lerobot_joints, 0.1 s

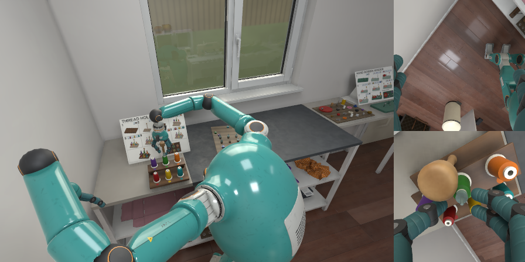R joints 116 43 -81 85 102 -87 -141, 523 -42 169, 0 0 -100, -89 -45 0, 28, tips 0 -23 146, 12 22 147, -12 22 147. L joints 68 128 -30 101 -55 105 -79, 315 484 358, 0 0 -100, 0 -100 0, 126, tips 0 75 145, 12 -74 147, -12 -74 147. Torso joints 433. Base. Camera -195 528 892, 52 -65 -56, -80 -60 -6
{"right_j1.pos": 116.0, "right_j2.pos": 43.2, "right_j3.pos": -81.3, "right_j4.pos": 85.0, "right_j5.pos": 102.2, "right_j6.pos": -87.3, "right_j7.pos": -140.6, "right_grip.pos": 22, "right_thumb_x.pos": 0.0, "right_thumb_y.pos": -23.2, "right_thumb_z.pos": 145.5, "right_index_x.pos": 11.5, "right_index_y.pos": 22.0, "right_index_z.pos": 146.9, "right_middle_x.pos": -11.5, "right_middle_y.pos": 21.9, "right_middle_z.pos": 147.0, "left_j1.pos": 67.6, "left_j2.pos": 128.4, "left_j3.pos": -29.9, "left_j4.pos": 101.3, "left_j5.pos": -54.8, "left_j6.pos": 104.7, "left_j7.pos": -79.3, "left_grip.pos": 100, "left_thumb_x.pos": 0.0, "left_thumb_y.pos": 75.1, "left_thumb_z.pos": 145.5, "left_index_x.pos": 11.5, "left_index_y.pos": -74.1, "left_index_z.pos": 146.5, "left_middle_x.pos": -11.5, "left_middle_y.pos": -74.1, "left_middle_z.pos": 146.5, "t1.pos": 432.9, "forward.pos": 0.0, "left.pos": 0.0, "turn_left.pos": 0.0}

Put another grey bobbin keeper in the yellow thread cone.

{"right_j1.pos": 118.1, "right_j2.pos": 44.2, "right_j3.pos": -79.6, "right_j4.pos": 84.4, "right_j5.pos": 104.0, "right_j6.pos": -90.3, "right_j7.pos": -140.4, "right_grip.pos": 22, "right_thumb_x.pos": 0.0, "right_thumb_y.pos": -22.9, "right_thumb_z.pos": 145.4, "right_index_x.pos": 11.5, "right_index_y.pos": 22.7, "right_index_z.pos": 147.1, "right_middle_x.pos": -11.5, "right_middle_y.pos": 21.6, "right_middle_z.pos": 146.8, "left_j1.pos": 67.6, "left_j2.pos": 128.4, "left_j3.pos": -29.9, "left_j4.pos": 101.4, "left_j5.pos": -54.8, "left_j6.pos": 104.7, "left_j7.pos": -79.3, "left_grip.pos": 100, "left_thumb_x.pos": 0.0, "left_thumb_y.pos": 75.1, "left_thumb_z.pos": 145.5, "left_index_x.pos": 11.5, "left_index_y.pos": -74.1, "left_index_z.pos": 146.5, "left_middle_x.pos": -11.5, "left_middle_y.pos": -74.1, "left_middle_z.pos": 146.5, "t1.pos": 433.0, "forward.pos": -0.1, "left.pos": -0.1, "turn_left.pos": 0.0}
